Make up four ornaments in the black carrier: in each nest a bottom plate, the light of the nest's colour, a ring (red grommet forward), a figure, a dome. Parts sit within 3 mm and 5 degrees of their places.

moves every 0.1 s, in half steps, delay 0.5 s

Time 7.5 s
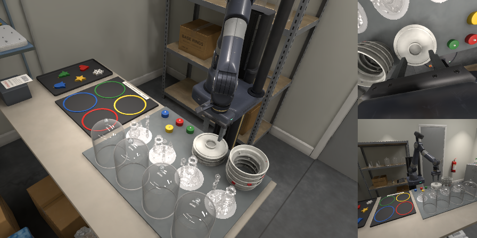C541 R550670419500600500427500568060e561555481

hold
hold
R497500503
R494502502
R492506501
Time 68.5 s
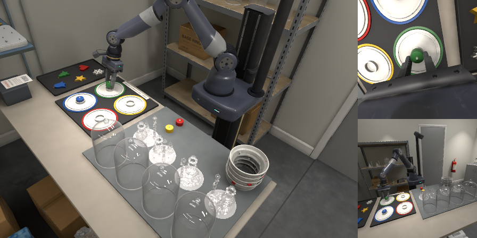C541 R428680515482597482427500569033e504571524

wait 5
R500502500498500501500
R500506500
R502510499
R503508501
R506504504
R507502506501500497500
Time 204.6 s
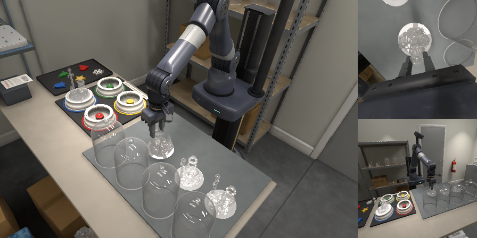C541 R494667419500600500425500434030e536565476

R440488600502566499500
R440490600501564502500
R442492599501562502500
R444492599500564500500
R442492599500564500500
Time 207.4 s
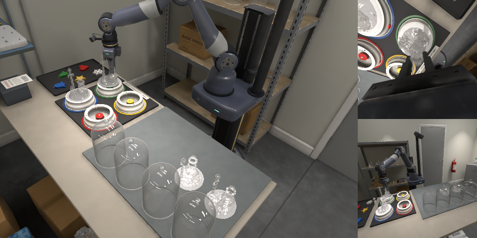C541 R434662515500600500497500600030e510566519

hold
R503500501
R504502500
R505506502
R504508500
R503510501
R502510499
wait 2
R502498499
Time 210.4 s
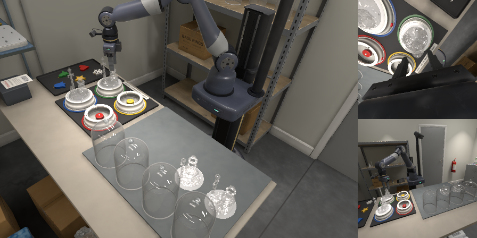C541 R436654514500600500496500600052e512564519

R575502400500472500500
R575506400500472500500
R573508401497472499500
R573508401497472499500
R573508401499472498500
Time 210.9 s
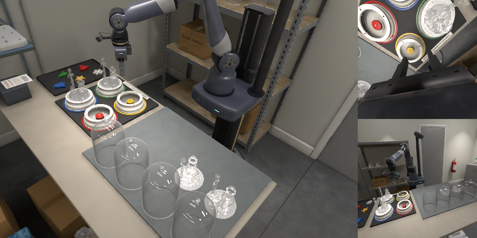C541 R452649492500600500474500596052e525557512

R575506400500472500500
R573506401498472501500
R574508403497472499500
R574508403499472498500
R573508401499472498500
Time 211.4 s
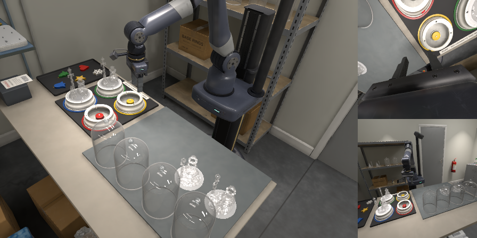C541 R472651466500600500449500586052e535553504

R573508401499470498500
R573508401498470501500
R573508401498472501500
R573510401499472498500
R572514404499472498500
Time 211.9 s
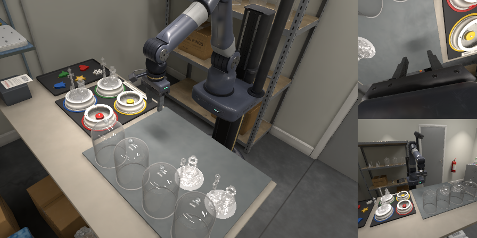C541 R495654436500600500426500568052e542554492

R572518404498472501500
R567524412498474501500
R560530421499476498500
R541532446499482498500
R523528470497488499500
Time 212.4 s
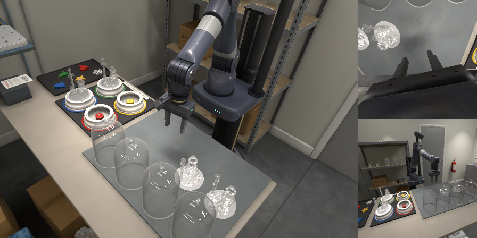C541 R513656411500600501412500547052e546559480

R509516490498494501500
hold
hold
hold
hold
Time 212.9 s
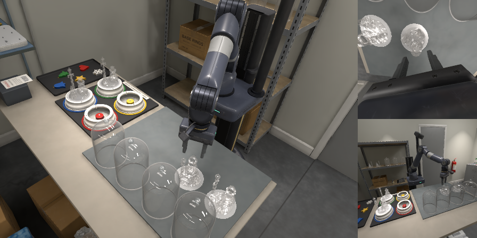C541 R529664391500600501404500528052e550568464

hold
R496498506
hold
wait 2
R500498504
R500502506499502498500
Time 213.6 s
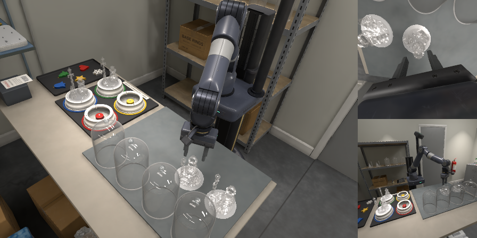C541 R529666390499600500403499526052e551569463

R498508507499504498500
R498510507500506500500
R498510507500506500500
R500508506500504500500
R500508504
R500510504
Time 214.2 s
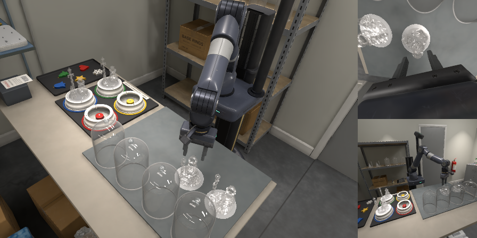C541 R529666391500600500404500527052e550569463

R499510503
R499510503
R499510503
R500510504
R501508504
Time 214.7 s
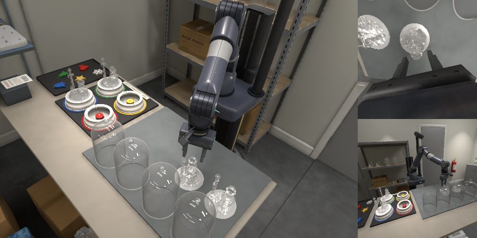C541 R529669392500600500405500531052e550570463

R501508502
R499510503
R499510503
R500508504
hold
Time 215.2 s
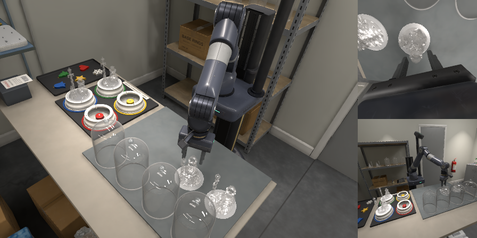C541 R528672392500600500405500531052e550571462

hold
R501498502
hold
hold
hold
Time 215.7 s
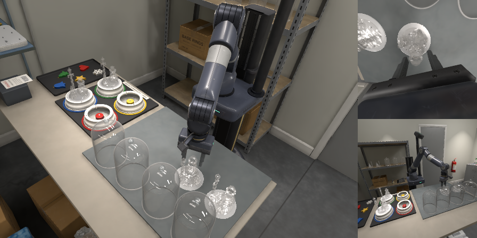C541 R528675392500600500405500531052e549572461

R501498502
hold
hold
hold
R503498501500500500488
R504498500500500500460
R503498501500500500460
R499498503500500500460
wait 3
R501490502
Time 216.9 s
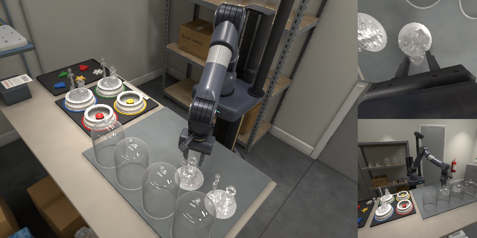C541 R529675392500600500405500531040e550572461

R501476502498502501500
R499454503498506501500
R496434506500514500500
R489410511500520500500
R480390516500524500500
R467384526500528500500
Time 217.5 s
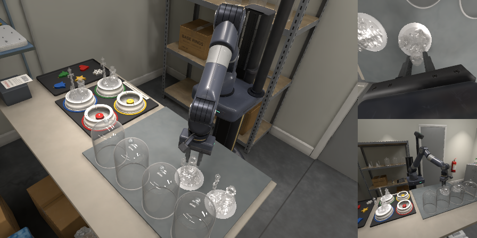C541 R529674392500600501405500531030e550572461

R453394535500528500500
R436408546500528500500
R423424557500528500500
R411442564500528500500
R406462568500526500500
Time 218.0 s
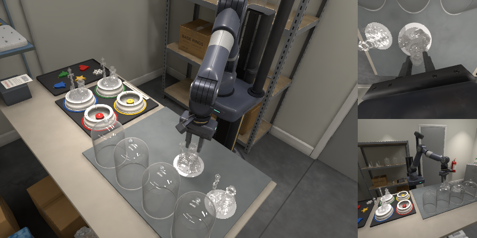C541 R526651394500600500411500546030e551563471

R403478571500526500500
R401490572500528500500
R399498573501528502500
R399502573501526502500
R401504572500526500500
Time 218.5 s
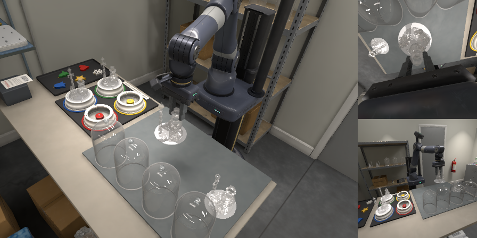C541 R509632406500600500425500566030e546559480

R399504573500528500500
R401508570501528502500
R403516571501528502500
R407526570500526500500
R406536568500526500500
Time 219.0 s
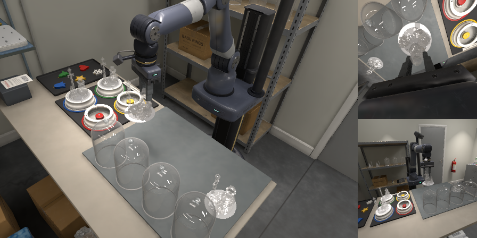C541 R482629425500600500444500583030e537558487

R414556561501528502500
R426572554501528502500
R445586540499526503500
R465590526499524503500
R484578515501518502500
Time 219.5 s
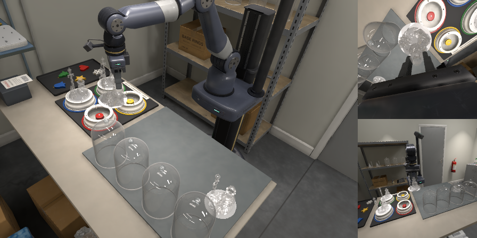C541 R454633443501600500468500595030e523564491

R494552507500512500500
R501524502
hold
hold
hold
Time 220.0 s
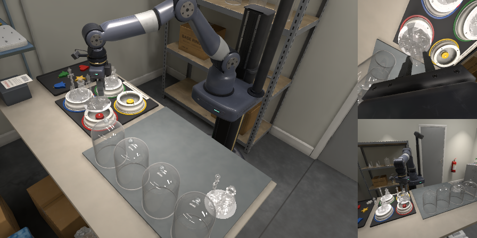C541 R435656456500600500494500600030e508575492

hold
hold
R503498501
R504498500
hold
hold
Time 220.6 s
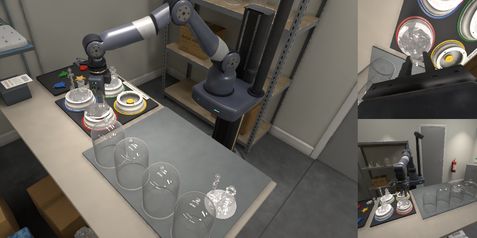C541 R435661456500600500497500600030e507576492

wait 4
R503500501
R507502502
R508504503
R505506502
R503508501
R503510501
R501506502
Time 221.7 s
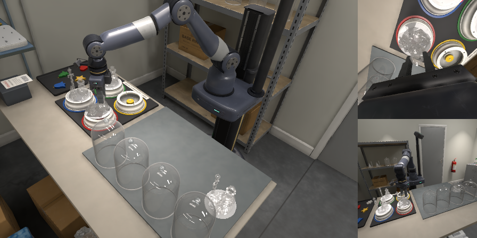C541 R436661456500600500497500600030e507576492

hold
hold
R501498502
hold
hold
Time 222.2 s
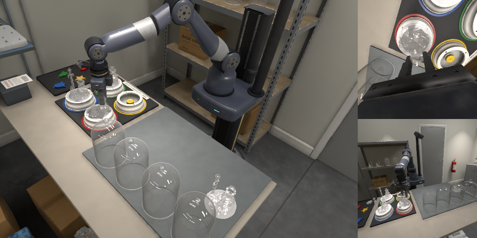C541 R436664456500600500497500600030e507576492

hold
R503498501500500500522
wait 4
R501492502
R501480502
R501464502
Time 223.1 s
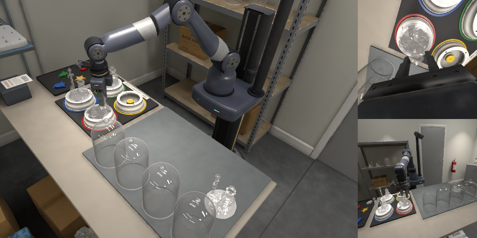C541 R436663456500600500498500600046e507576492

R503450501
R514448492
R532452477500498500500
R558462456500494500500
R583474438500492500500
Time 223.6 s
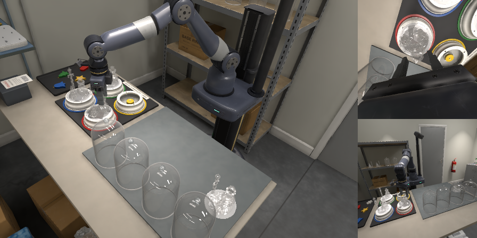C541 R436661456500600500497500600052e507575492

R599482428500492500500
R600490425500494500500
R601494423500492500500
R599498423500492500500
R598498426498492501500
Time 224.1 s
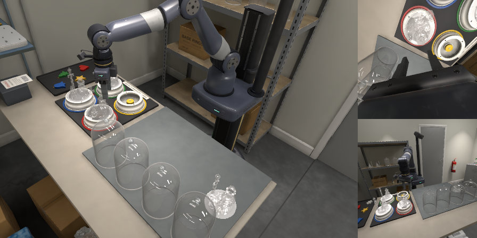C541 R445649449500600500495500600052e514570491

R600500425497492499500
R600500425499492498500
R600500425500492500500
R600500425500492500500
R598500426499494498500
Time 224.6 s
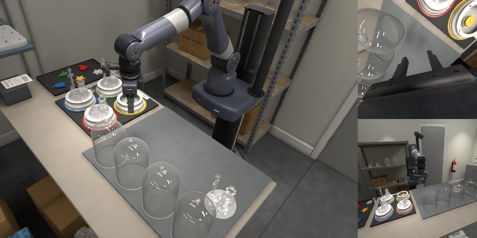C541 R475647427499600500487500599052e531562484

R599500423497492499500
R600502425497492499500
R598500426499492498500
R600500425500492500500
R598504426500492500500
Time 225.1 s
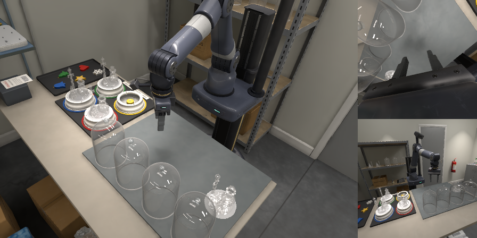C541 R500648408499600501480499598052e540562478

R598508426499492498500
R596514427497492499500
R597522429498492501500
R590536433500494500500
R577552443499494498500
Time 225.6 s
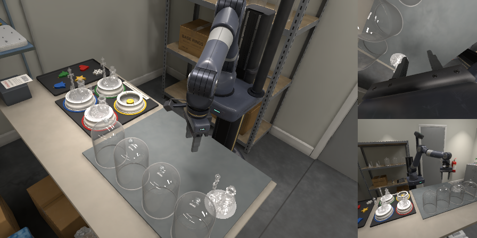C541 R528648387499600500473499596052e550567466

R555558460497494499500
R529552480497494499500
R510534494
hold
hold
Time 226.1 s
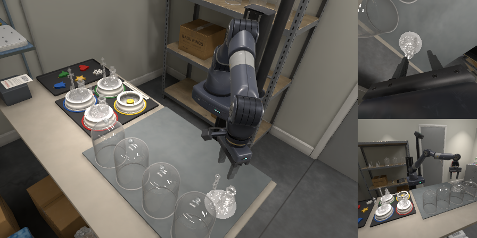C541 R553656368499600501467499594052e560579452

R499498503
hold
hold
R498498505
hold
